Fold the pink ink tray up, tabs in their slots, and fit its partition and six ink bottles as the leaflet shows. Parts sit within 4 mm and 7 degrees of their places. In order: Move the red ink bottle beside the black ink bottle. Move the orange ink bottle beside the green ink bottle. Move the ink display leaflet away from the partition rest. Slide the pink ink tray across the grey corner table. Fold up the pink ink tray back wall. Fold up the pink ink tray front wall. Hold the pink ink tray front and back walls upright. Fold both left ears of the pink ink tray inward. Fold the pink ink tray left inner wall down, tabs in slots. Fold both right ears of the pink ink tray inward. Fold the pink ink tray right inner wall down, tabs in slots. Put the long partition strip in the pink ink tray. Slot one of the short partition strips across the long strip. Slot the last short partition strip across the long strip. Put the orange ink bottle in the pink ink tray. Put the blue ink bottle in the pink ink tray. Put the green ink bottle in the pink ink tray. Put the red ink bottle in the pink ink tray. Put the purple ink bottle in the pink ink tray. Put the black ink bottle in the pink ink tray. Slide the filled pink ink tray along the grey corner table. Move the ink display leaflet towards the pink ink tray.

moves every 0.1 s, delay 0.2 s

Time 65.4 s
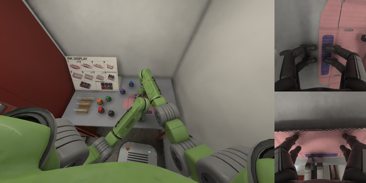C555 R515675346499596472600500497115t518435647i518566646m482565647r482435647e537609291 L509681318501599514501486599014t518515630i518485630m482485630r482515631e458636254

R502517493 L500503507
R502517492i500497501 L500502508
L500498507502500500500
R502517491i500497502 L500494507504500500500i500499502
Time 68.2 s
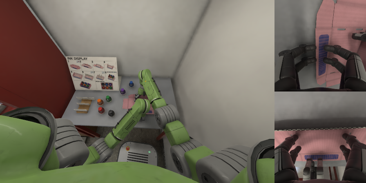C555 R515675347500597475600500498116t518434647i518566647m482565647r482435647e538610290 L509678321501597523501477597016t518515630i518483631m482483631r482515630e457637254

R502512496 L500490519507500500500i500505498
L500492522509500500500i500507498m500507499
Rt500503500 L501495521510500500500i500506498m500506499
L501496518510500500500i500505499m500505499
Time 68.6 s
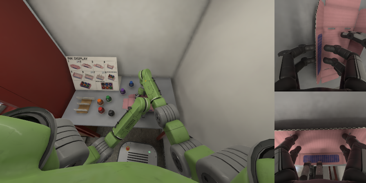C555 R515675347500596474600500498115t519434647i518565647m482565647r482435647e537609291 L509674326501595531501469595016t518515630i518483631m482483631r482515630e458636254

L501499515510500500500
R501512496t501504501 L501501513510500500500
L500501508507500500500
Ri500491503 L500501504m500502499
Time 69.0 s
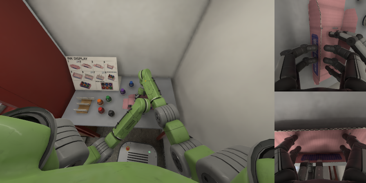C555 R515675347500596473600500498116t518434646i518566646m482565647r482435647e537609290 L509672333501590543501457590013t518515630i518487630m482486631r482515630e457638254

Rt501504502i500490503 Li500501500m500501499
Li500499500
Rt501504502 L500500500499500500500m500499500
L500496494495500500500m500498501
